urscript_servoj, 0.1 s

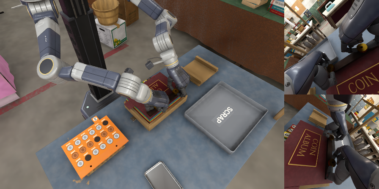R joints 18 72 -67 48 88 -68 -48, 641 -66 94, 0 0 -100, 38 92 0, 12, tips 18 28 106, 18 64 108, 7 45 63, -10 43 56, -22 42 51. L joints 14 63 -64 70 28 -77 47, 638 57 93, 0 1 -100, -100 -2 0, 11, tips 17 -29 106, 17 -64 108, 6 -45 63, -10 -42 56, -22 -42 51. Torso joints 571. Base. Camera 926 -382 727, -48 40 -79, 66 75 -2
servoj([0.3184, 1.2621, -1.1664, 0.8291, 1.5296, -1.1786, -0.8295]) # right
rq_move(224) # right
set_thumb([0.018, 0.028, 0.106]) # right
set_index([0.018, 0.064, 0.108]) # right
set_middle([0.007, 0.045, 0.063]) # right
set_ring([-0.010, 0.043, 0.056]) # right
set_little([-0.022, 0.042, 0.051]) # right
servoj([0.2410, 1.0987, -1.1205, 1.2270, 0.4850, -1.3416, 0.8266]) # left
rq_move(226) # left
set_thumb([0.017, -0.029, 0.106]) # left
set_index([0.017, -0.064, 0.108]) # left
set_middle([0.006, -0.045, 0.063]) # left
set_ring([-0.010, -0.042, 0.056]) # left
set_little([-0.022, -0.042, 0.051]) # left
set_torso([0.571])
set_base([0.000, 0.000, 0.0000])

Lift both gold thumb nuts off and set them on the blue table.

servoj([0.2287, 1.3033, -1.1096, 0.6283, 1.6321, -1.3182, -1.1640]) # right
rq_move(255) # right
set_thumb([0.018, 0.033, 0.104]) # right
set_index([0.019, 0.056, 0.105]) # right
set_little([-0.021, 0.042, 0.052]) # right
servoj([0.1670, 1.1265, -1.1255, 1.1801, 0.4072, -1.4639, 1.0716]) # left
rq_move(255) # left
set_thumb([0.017, -0.035, 0.104]) # left
set_index([0.019, -0.055, 0.105]) # left
set_ring([-0.011, -0.042, 0.056]) # left
set_torso([0.569])
set_base([0.000, 0.000, -0.0002])
